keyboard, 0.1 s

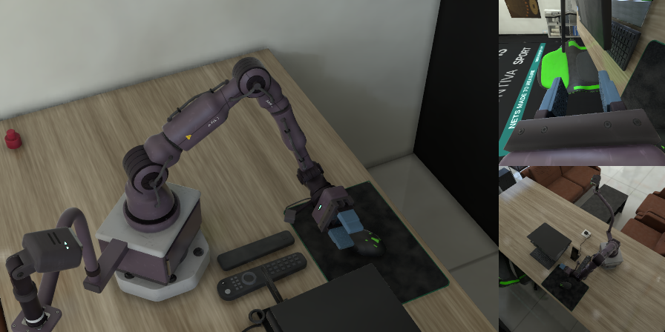R 195 1231 1061, 42 17 -89, -26 96 6, 48. Camera 1410, -1 69 72, 100 2 0

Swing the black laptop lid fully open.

> a1 r5 s12 k1 e1 l5
